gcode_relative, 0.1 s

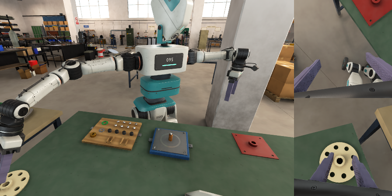R 366 -845 52, 22 -40 -89, -87 -49 0, 52. L 360 340 166, 0 0 -100, 43 -91 -1, 128. Base. Camera 901 -481 539, -83 36 -43, 40 92 1

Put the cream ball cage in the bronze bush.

G4 P0
